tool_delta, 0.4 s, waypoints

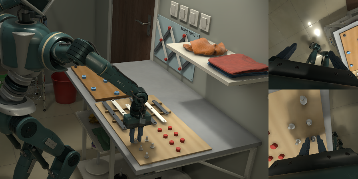R 63 832 1295, 0 100 0, -91 0 -42, 24. L -561 609 2118, 0 100 0, 96 0 -27, 110. Base. Camera 862, 3 42 91, 100 -7 0

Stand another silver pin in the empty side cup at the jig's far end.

R500500500500500500476 L500500500
